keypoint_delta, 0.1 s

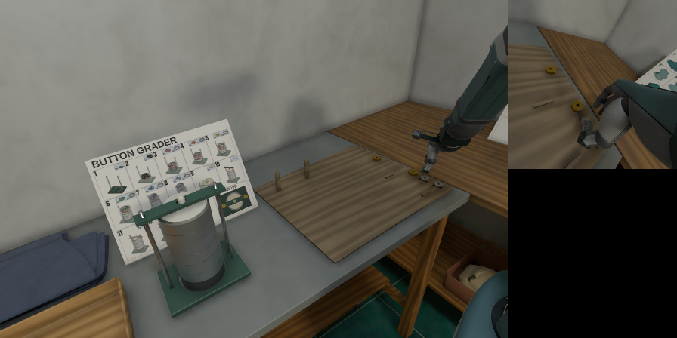R 486 519 772, -18 98 10, 52 1 85, 19, tips 17 24 106, 17 71 108, 6 44 75. Base. Camera 586, -6 51 86, 99 11 0

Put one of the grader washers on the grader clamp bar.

R510519503499501498504501505t500499500i500500500m500500500
